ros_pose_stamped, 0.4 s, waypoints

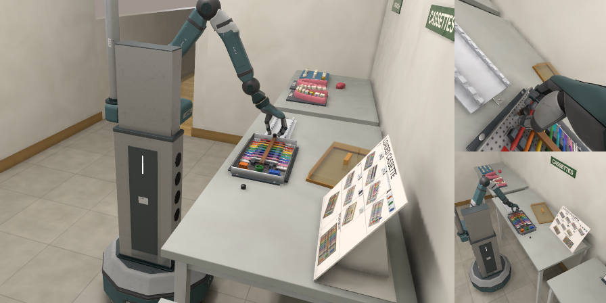R 150 -486 56, 1 -5 -100, 15 -99 5, 25, tips 15 26 124, 22 67 125, 4 67 125. Base. Camera -1438 -691 656, 88 23 -41, 28 -96 7
pose: {position: {x: 0.1500, y: -0.4865, z: 0.0560}, orientation: {x: 0.997, y: 0.074, z: 0.004, w: 0.026}}
gripper: {position: 0.0253}
thumb: {thumb_x: 0.0150, thumb_y: 0.0264, thumb_z: 0.1244}
index: {index_x: 0.0215, index_y: 0.0665, index_z: 0.1250}
middle: {middle_x: 0.0037, middle_y: 0.0668, middle_z: 0.1255}
base: {forward: 0.0000, left: 0.0000, turn_left: 0.000}

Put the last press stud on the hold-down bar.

pose: {position: {x: 0.1353, y: -0.4848, z: 0.0825}, orientation: {x: 0.996, y: 0.081, z: 0.003, w: 0.024}}
gripper: {position: 0.0300}
thumb: {thumb_x: 0.0150, thumb_y: 0.0244, thumb_z: 0.1244}
index: {index_x: 0.0215, index_y: 0.0695, index_z: 0.1250}
middle: {middle_x: 0.0037, middle_y: 0.0698, middle_z: 0.1255}
base: {forward: 0.0001, left: 0.0000, turn_left: -0.001}
